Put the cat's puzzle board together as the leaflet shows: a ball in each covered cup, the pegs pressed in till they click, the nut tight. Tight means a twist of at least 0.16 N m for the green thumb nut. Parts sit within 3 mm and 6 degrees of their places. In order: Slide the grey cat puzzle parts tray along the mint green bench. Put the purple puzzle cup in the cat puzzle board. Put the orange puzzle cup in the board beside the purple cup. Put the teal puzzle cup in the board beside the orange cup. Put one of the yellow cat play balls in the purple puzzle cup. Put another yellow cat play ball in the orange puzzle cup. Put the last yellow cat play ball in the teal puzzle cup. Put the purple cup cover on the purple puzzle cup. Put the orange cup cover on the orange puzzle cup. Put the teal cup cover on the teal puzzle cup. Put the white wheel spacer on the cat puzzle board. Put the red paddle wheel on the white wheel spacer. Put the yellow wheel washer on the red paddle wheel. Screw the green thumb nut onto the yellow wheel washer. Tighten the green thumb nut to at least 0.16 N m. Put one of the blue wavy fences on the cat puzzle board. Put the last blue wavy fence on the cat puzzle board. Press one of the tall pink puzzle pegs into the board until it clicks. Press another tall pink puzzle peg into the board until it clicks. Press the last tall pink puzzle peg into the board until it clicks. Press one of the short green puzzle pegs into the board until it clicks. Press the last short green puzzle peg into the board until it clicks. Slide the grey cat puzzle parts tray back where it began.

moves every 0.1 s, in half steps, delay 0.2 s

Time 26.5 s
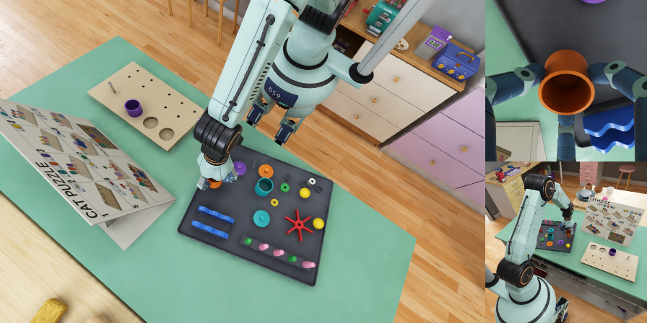C564 R502658309500600501533500406044t500470646i526515646m475515646e533531359

R420484573
R419488575502502501500
R420492573
R419496572502502501500
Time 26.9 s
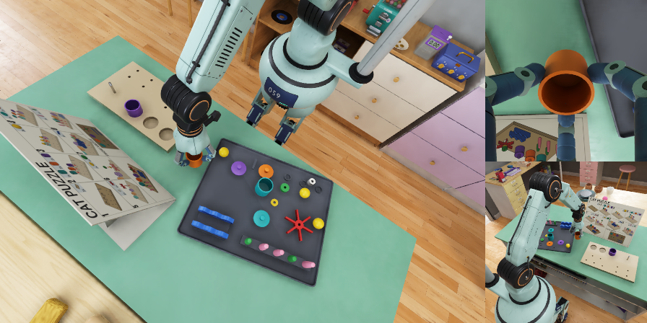C564 R483653325501600500532500405044t500470646i526515646m475515646e526527367

R418498574502504501500
R418500577
R418504574499502502500
R421508572
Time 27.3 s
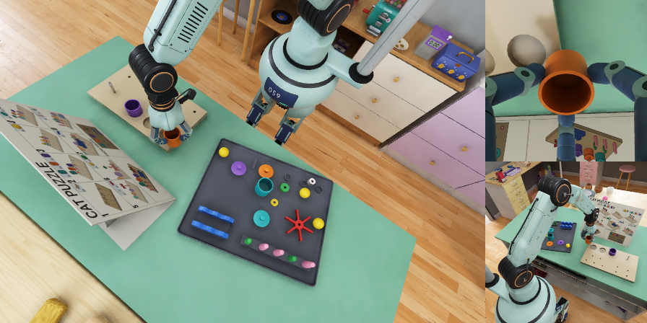C564 R467652339501600501530500405044t500470646i526515646m475515646e518528375

R429512567502502501500
R441514555
R459520536
R480522518i484490493m516492494
